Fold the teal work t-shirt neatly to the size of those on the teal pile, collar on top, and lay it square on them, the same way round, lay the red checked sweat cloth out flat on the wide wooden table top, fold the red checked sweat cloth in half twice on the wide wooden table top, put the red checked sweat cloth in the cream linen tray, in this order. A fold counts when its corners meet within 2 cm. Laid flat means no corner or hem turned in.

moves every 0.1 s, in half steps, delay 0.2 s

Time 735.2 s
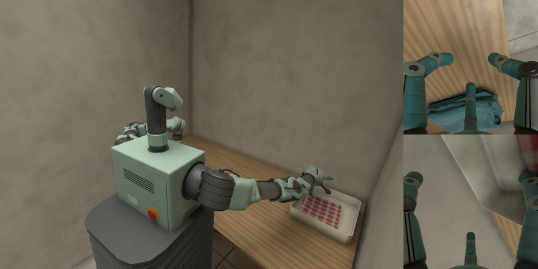C521 R674662487554557562416541535142t500418647i571541647m429541647e588617405 L468643507500600500443500418060t500538647i533481646m468481646e399599513

R489494500
hold
R492494497
hold
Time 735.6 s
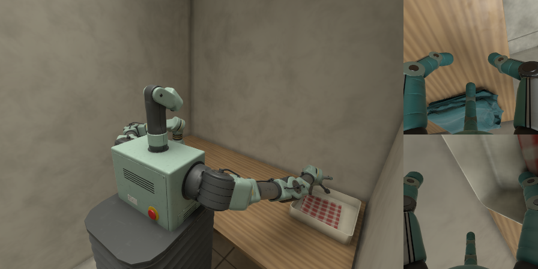C521 R674661488554557562416541535142t500418647i571541647m429541647e588617406 L468643507500600500443499418060t500538647i533481646m468481646e399599513

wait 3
R492494497
R490490495501498499500
R487488495501494499500
R488486492503492500500
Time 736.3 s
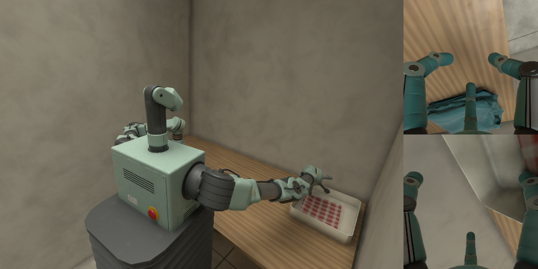C521 R673661488554557562416541535142t500418647i571541647m429541647e588618405 L468643507500600500443499418060t500538647i533481646m468481646e399599513

R485486489503492500500
R485486487501492499500
R484490485501490499500
R487494482501490499500
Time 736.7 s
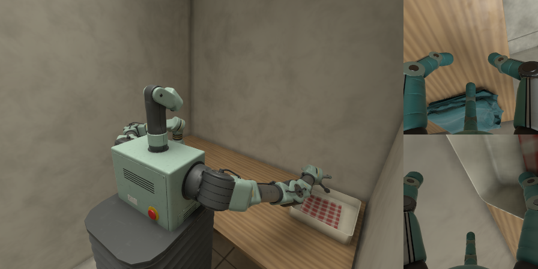C521 R672660488552556565415541533142t500418647i571541647m429541647e589620402 L468643507500600500443499418060t500538647i533481646m468481646e399599513

R487500482501490499500
R489504485503492497500
R491506490501492499500
R492504494503494500500
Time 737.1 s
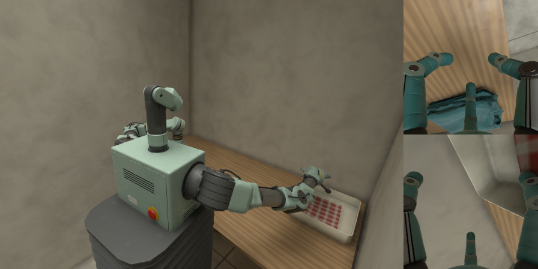C521 R670659486549555568414542528142t500418647i571541647m429541647e591623396 L468643507500600500443500418060t500538647i533481646m468481646e399599513

R493502495
R494500497
R492498500i501500500
R491498502
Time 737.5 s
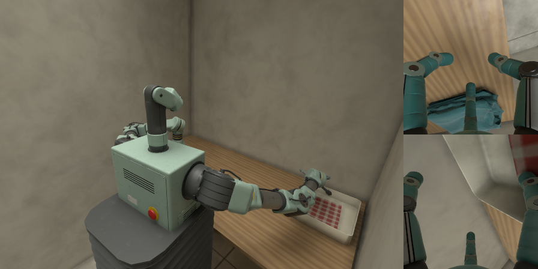C521 R669660485546554570413542525142t500418647i570541647m429541647e591624394 L468643507499600500443499418060t500538647i533481646m468481646e399599513

R491498502
R491498502
R491496502i502502499
R489496502
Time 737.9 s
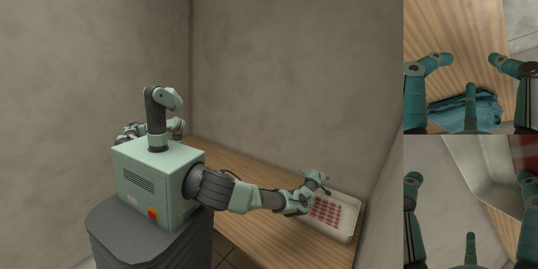C521 R668661485546554570413542525142t500418647i570540647m429541647e591625394 L468643507500600500443500418060t500538647i533481646m468481646e399599513

R490496501i502502498
R490498501i502503498
R493498501
hold
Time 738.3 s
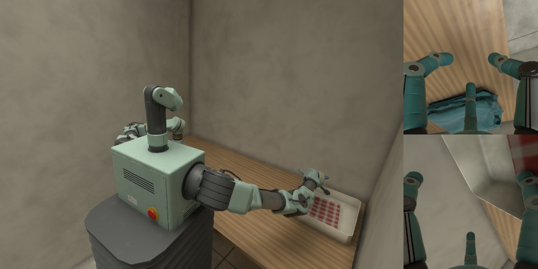C521 R667661486546554570413542525142t500418647i570540647m429541647e590625394 L468643507499600500443499418060t500538647i533481646m468481646e399599513

R494496500
hold
hold
Ri502503499
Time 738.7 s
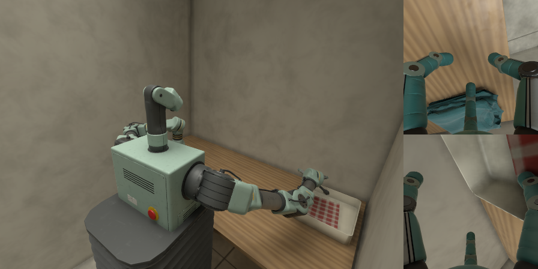C521 R667661486546554570413542525142t500418647i570540647m429541647e590625394 L468643507500600500443500418060t500538647i533481646m468481646e399599513

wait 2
R497492497
R499486496500502497500
R502476493499502496500i503503499
R505468490497504494500i502502499
R508462485497504494500i499499501
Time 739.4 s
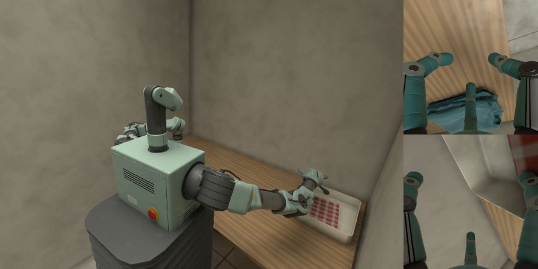C521 R667660486546554570413542525142t500418647i571542646m429541647e590625394 L468643507500600500443499418060t500538647i533481646m468481646e399599513

R512462481497504494500i498498501
R520468474498504491500i498498501
R524476470498506491500
R528484466498506491500
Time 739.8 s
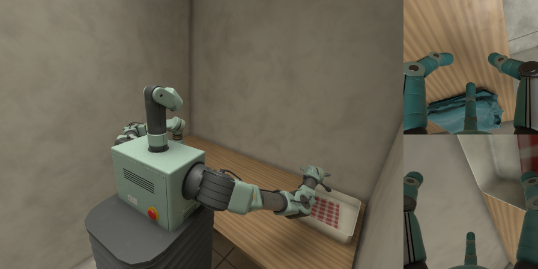C521 R668655485550554568415545526142t500418647i572543646m429541647e592624392 L468643507500600500443499418060t500538647i533481646m468481646e399599513

R531490463496506493500
R536496462496506493500
R539498459496506493500
R539498459498506491500
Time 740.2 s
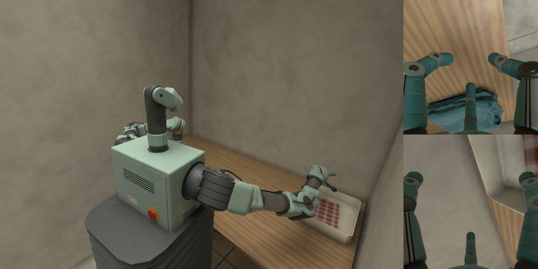C521 R673652480554553566418549528142t500418647i571542647m429541647e593623389 L468643507500600500443500418060t500538647i533481646m468481646e399599513

R537498458498506491500
R536498459498504491500
R534500460496504493500
R534500463496506493500
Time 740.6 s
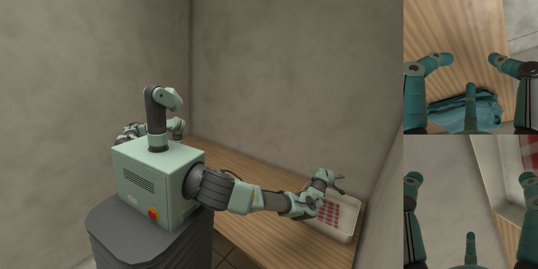C521 R680652473559551563421554530142t500418647i571542647m429541647e594622387 L468643507499600500443499418060t500538647i533481646m468481646e399599513

R533504465496506493500
R530510467495506491500
R524516470498506491500
R518520475498506491500
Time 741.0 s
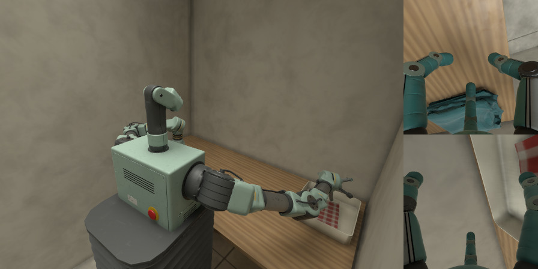C521 R687653467562550560424558531142t500418647i571542647m429541647e595620386 L468643506499600500443500418060t500538647i533481646m468481646e399599513

R514520479497504494500
R509518483497504494500
R506512489
hold
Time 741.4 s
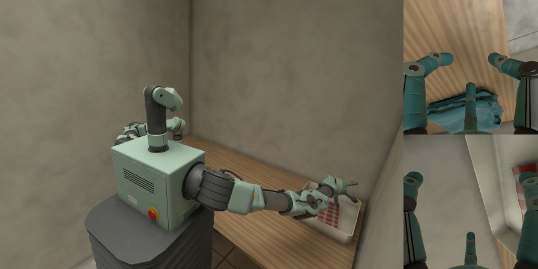C521 R691657462566548557428562532142t500418647i571542647m429541647e595620387 L468643506499600500443500418060t500538647i533481646m468481646e399599513

hold
R494498497
hold
hold
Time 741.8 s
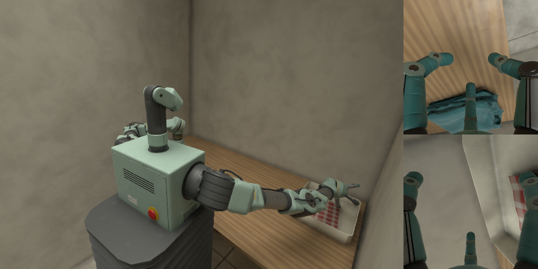C521 R693659461568548556429563532142t500418647i571542647m429541647e594620389 L468643507499600500443499418060t500538647i533481646m468481646e399599513

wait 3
R492494497
hold
R492494497
hold
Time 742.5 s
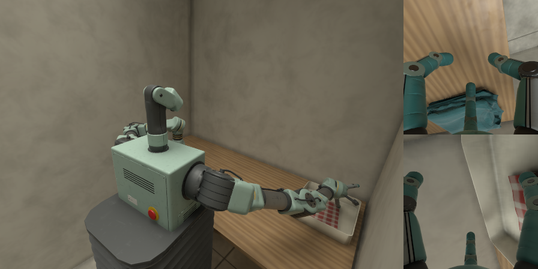C521 R693659461568548556429563532142t500418647i571542647m429541647e594620389 L468643507499600500443499418060t500538647i533481646m468481646e399599513

hold
hold
R493496498
R493498498
R493502498
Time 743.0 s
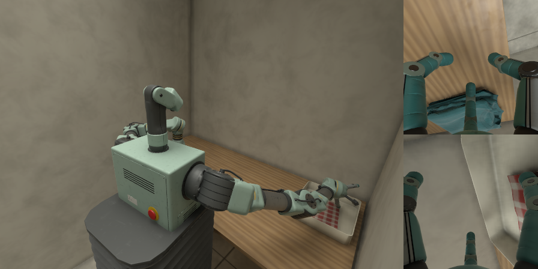C521 R692659461568548556429563532142t500418647i571542647m429541647e594621388 L468643507499600500443499418060t500538647i533481646m468481646e399599513

R494504500
R494506500
R494504500
R493502498
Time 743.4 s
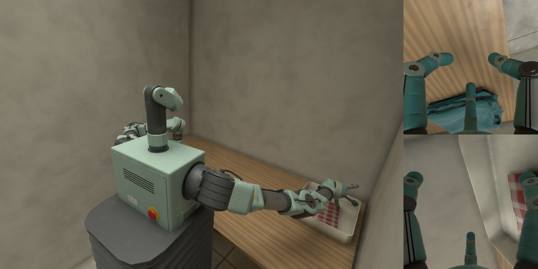C521 R692660461568548556429563532142t500418647i571542647m429541647e594621389 L468643506499600500443500418060t500538647i533481646m468481646e399599513

R492500500
hold
R490498501
R490498501
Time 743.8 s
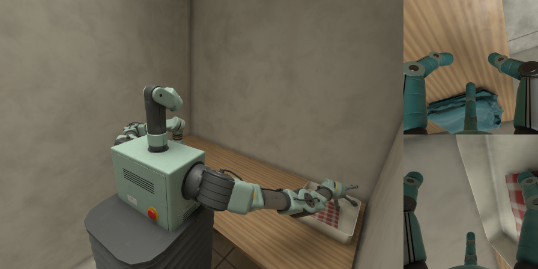C521 R692661462568548556429563532142t500418647i570540647m429541647e594621390 L467643506500600500443500418060t500538647i533481646m468481646e399599513

R489498500i502502499
R489496500i502503499
R489496500i502503498
Ri503504498
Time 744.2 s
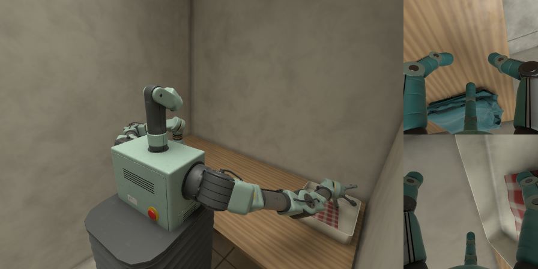C521 R691661462568548556429563532142t500418647i570539647m429541647e594621389 L468643507499600500443499418060t500538647i533481646m468481646e399599513

R492498500
Ri503504498
hold
Ri503505498
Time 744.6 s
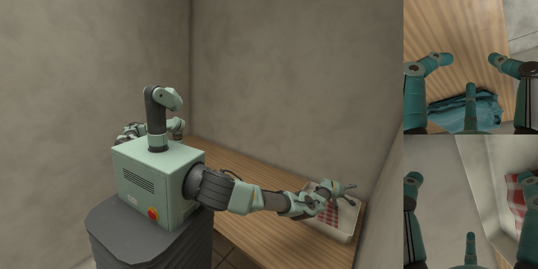C521 R690661462568548556429563532142t500418647i570540647m429541647e594622388 L468643506499600500443499418060t500538647i533481646m468481646e399599513

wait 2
R493494501i503505498
R491492502
R488490505i504505498
R487488507
R484490509
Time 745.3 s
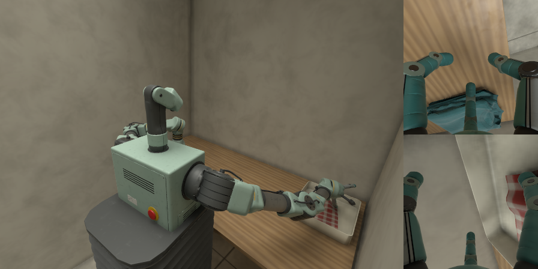C521 R690661463568548556429563532142t500418647i571542646m429541647e594623388 L468643507499600500443500418060t500538647i533481646m468481646e399599513

R482490513
R479494516i500501500
R477494519
R472496517i498498501
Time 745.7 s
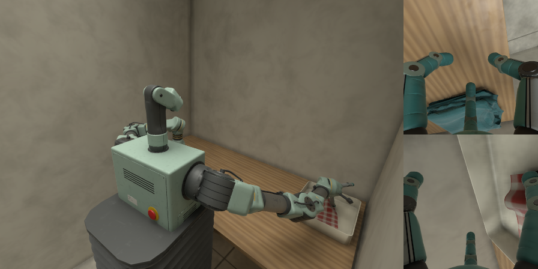C521 R688660465568548556429563532142t500418647i574544645m429541647e593623387 L468643506499600500443499418060t500538647i533481646m468481646e399599513

R472496517i498497501
R472496517i498497501
R472494517
R472494517
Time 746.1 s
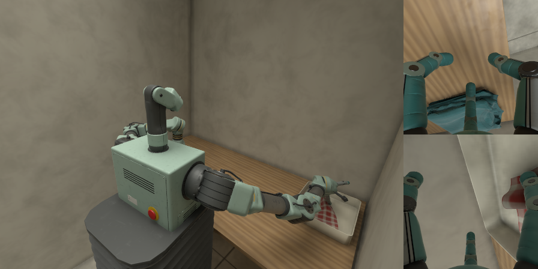C521 R684660468568548556429563532142t500418647i572542646m429541647e592626387 L468643507499600500443499418060t500538647i533481646m468481646e399599513

R474496516
R472496517
R472496517
R472496517
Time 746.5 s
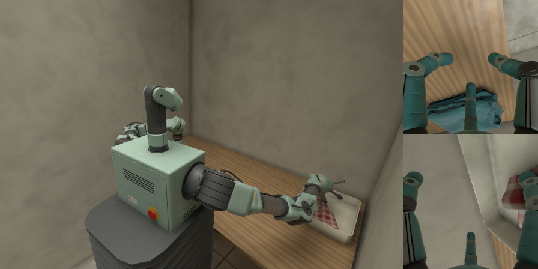C521 R681660472568548556429563532142t500418647i571541647m429541647e591628388 L468643507499600500443500418060t500538647i533481646m468481646e399599513

R475496517
R475498517
R474496519
R472496517
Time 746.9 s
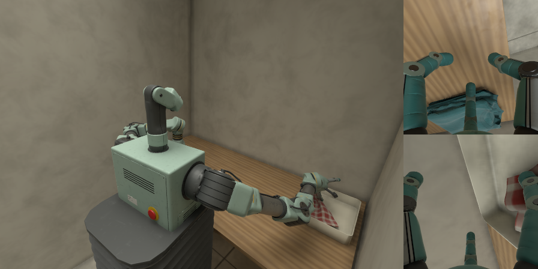C521 R677659475568548556429563532142t500418647i571541647m429541647e590630388 L468643507499600500443499418060t500538647i533481646m468481646e399599513

R472496517
R475496514
R480496510
R486496508
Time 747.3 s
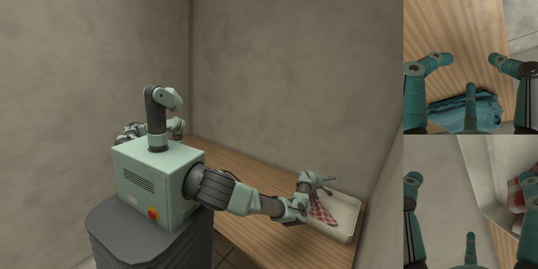C521 R672659478568548556429563532142t500418647i571541647m429541647e589631390 L468643507499600500443499418060t500538647i533481646m468481646e399599513

R488496505
hold
hold
hold
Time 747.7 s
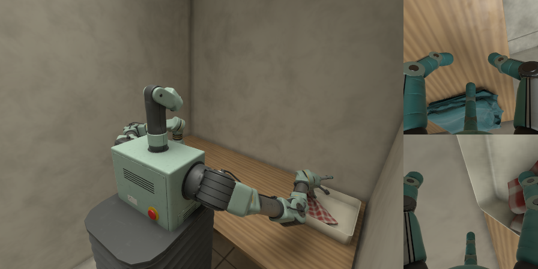C521 R670659480568548556429563532142t500418647i571541647m429541647e588632390 L468643507499600500443499418060t500538647i533481646m468481646e399599513

hold
hold
R499498499
R500498500
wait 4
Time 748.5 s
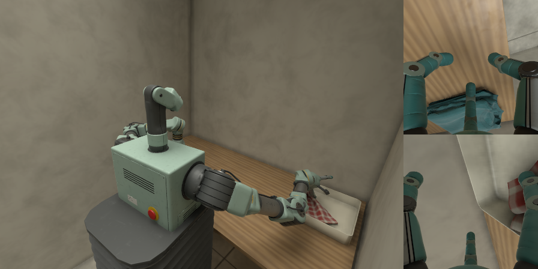C521 R670659480568548556429563532142t500418647i571541647m429541647e588632391 L468643507499600500443500418060t500538647i533481646m468481646e399599513

hold
R499496496
R502496496
R503496494
R505498493
R506498492
R507496490
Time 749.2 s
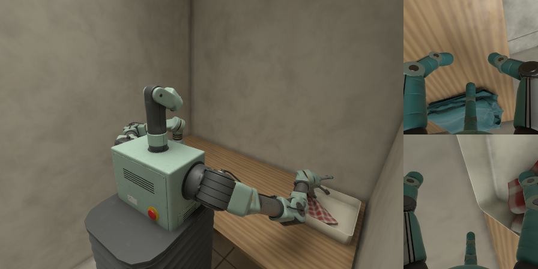C521 R671660480568548556429563532142t500418647i571541647m429541647e588632391 L468643507500600500443499418060t500538647i533481646m468481646e399599513

R509496489
R510496488
R511498485
R513496485
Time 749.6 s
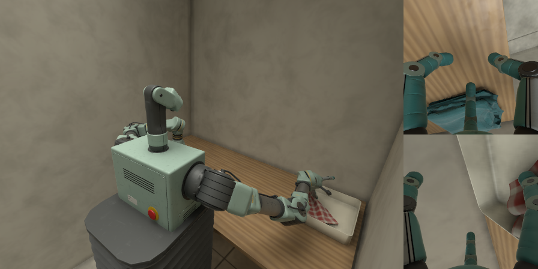C521 R673660479568548556429563532142t500418647i571541647m429541647e588631390 L468643507500600500443499418060t500538647i533481646m468481646e399599513

R513496485
R515496484
R514498482
R514498482
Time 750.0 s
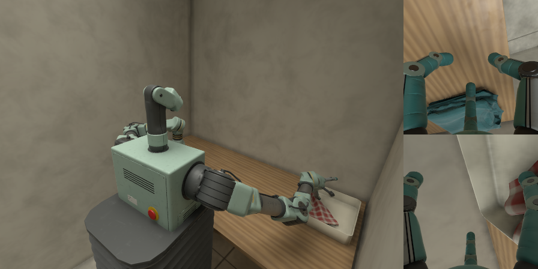C521 R675660477568548556429563532142t500418647i571541647m429541647e589630390 L468643507499600500443500418060t500538647i533481646m468481646e399599513

R515496484
R516496482
R518496481
R519496480
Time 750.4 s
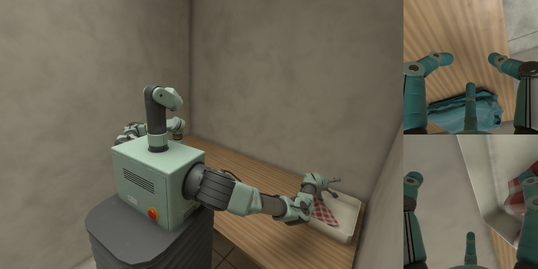C521 R678660474568548556429563532142t500418647i571541647m429541647e590629389 L468643507499600500443500418060t500538647i533481646m468481646e399599513

R519496480
R518496478
R515496481
R514496482
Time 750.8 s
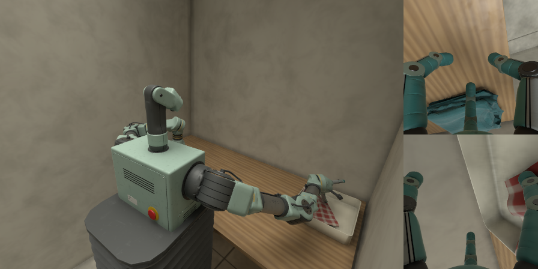C521 R682660471568548556429563532142t500418647i571541647m429541647e591627388 L468643507499600500443500418060t500538647i533481646m468481646e399599513

R511496485
R508496488
hold
hold
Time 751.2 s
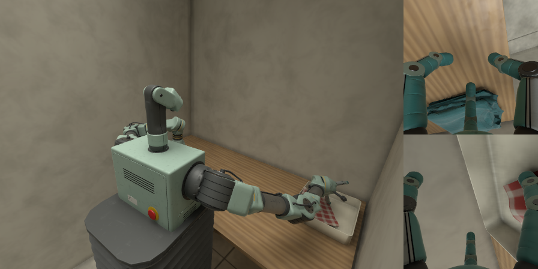C521 R684660469568548556429563532142t500418647i571541647m429541647e592626388 L468643507499600500443500418060t500538647i533481646m468481646e399599513

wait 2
R497492497501500501500
R497488497501502504500
R497482494503504506500
R497478494505506509500
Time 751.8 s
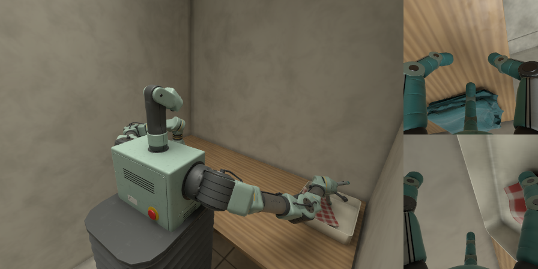C521 R685660468568548556429563532142t500418647i571541647m429541647e593625387 L468643507499600500443499418060t500538647i533481646m468481646e399599513

R495476494507508510500
R493478498508508512500
R489482502508508512500
R486488505508508512500
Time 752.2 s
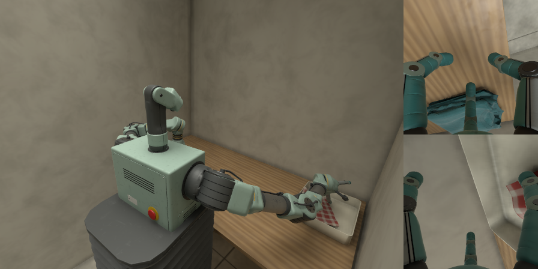C521 R685657467567549555427559536142t500418647i571541647m429541647e593624387 L468643507499600500443499418060t500538647i533481646m468481646e399599513

R483494508507508513500
R483502508505508512500
R484508506505506512500
R487512504505506509500
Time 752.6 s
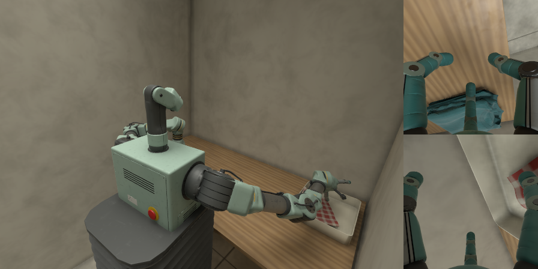C521 R684655468566552554425552542142t500418647i571541647m429541647e593624387 L468643507499600500443500418060t500538647i533481646m468481646e399599513

R490516501504504507500
R493518498
R496516498
R496510498
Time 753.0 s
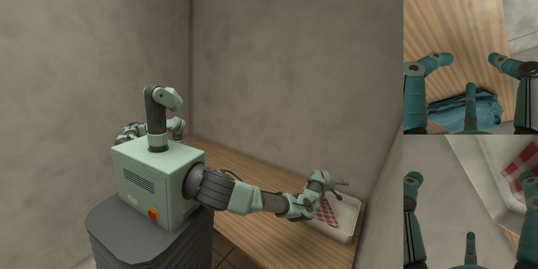C521 R682658470565554553424546546142t500418647i571541647m429541647e592625389 L468643507499600500443499418060t500538647i533481646m468481646e399599513

R497504497
R500500494
R502498490
R505498487
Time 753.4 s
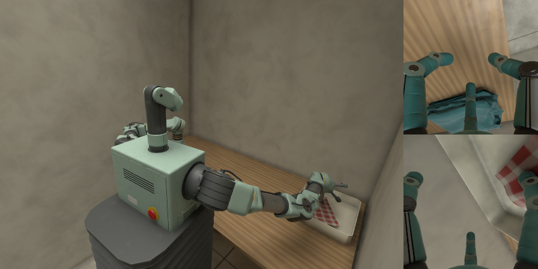C521 R682660470565554553424545546142t500418647i571541647m429541647e592626389 L468643507499600500443499418060t500538647i533481646m468481646e399599513

R506496483
R508498482i501501499
R508496482
R508496482i502501499
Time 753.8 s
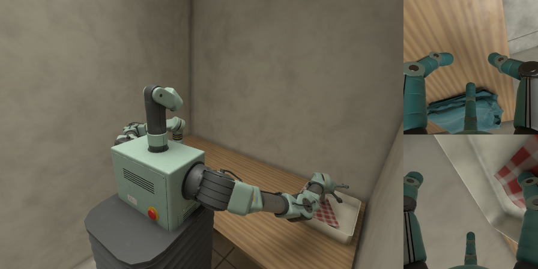C521 R683661468565554553424545546142t500418647i570541647m429541647e592625389 L468643507500600500443500418060t500538647i533481646m468481646e399599513

R508496482
R508496482
R508496482i502500499
R508496482i503500499
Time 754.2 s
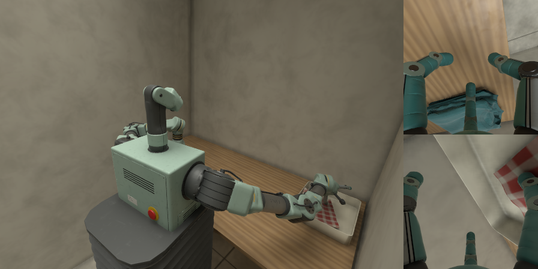C521 R684661465565554553424545546142t500418647i570541647m429541647e593625387 L468643507499600500443499418060t500538647i533481646m468481646e399599513

R508496482
R506498483
R506498483
R505498485
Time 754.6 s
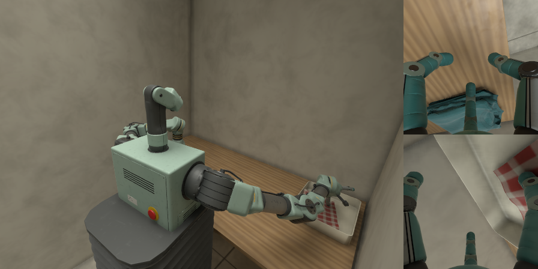C521 R686661463565554553424545546142t500418647i571541646m429541647e594624386 L468643507499600500443500418060t500538647i533481646m468481646e399599513

R505496487
R502496490
hold
R497498494
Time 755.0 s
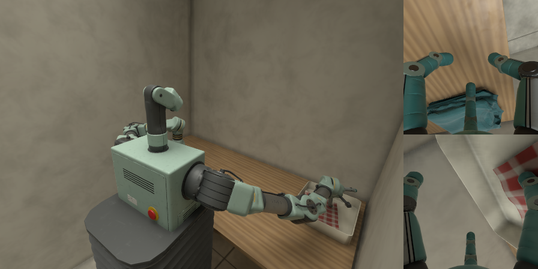C521 R688661461565554553424545546142t500418647i571541647m429541647e594624385 L468643507500600500443500418060t500538647i533481646m468481646e399599513

hold
hold
R499498496i502501500
R500498494
R503496492
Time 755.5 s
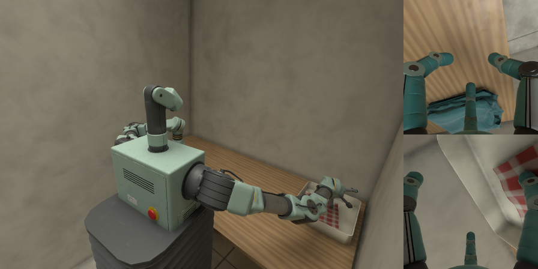C521 R688661460565554553424545546142t500418647i571541647m429541647e594624385 L468643507500600500443500418060t500538647i533481646m468481646e399599513

R505498490
R508498488
R506498486i503500498
R506498486
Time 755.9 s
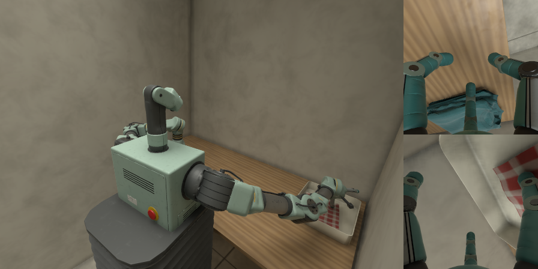C521 R689661459565554553424545546142t500418647i570541647m429541647e594623385 L468643507500600500443500418060t500538647i533481646m468481646e399599513

R506496486501500499500
R508496488i504501498
R508496488
R506496486
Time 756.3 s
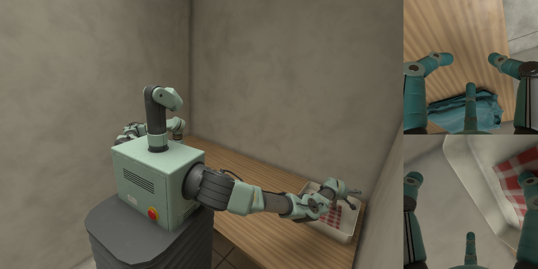C521 R691661457565554553424545546142t500418647i570541647m429541647e595622385 L468643507499600500443499418060t500538647i533481646m468481646e399599513

R505496487i504501499
R503498489
R503498492
hold
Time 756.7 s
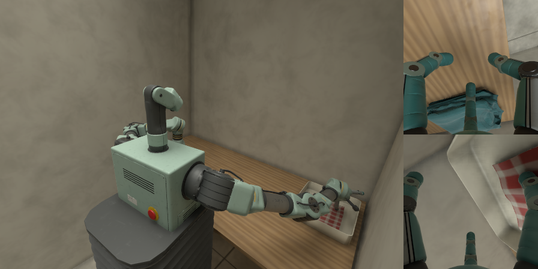C521 R692661455565554554424545547142t500418647i571541646m429541647e595621385 L468643507500600500443500418060t500538647i533481646m468481646e399599513

hold
hold
R494494497
R494488497
R494480497500498500500
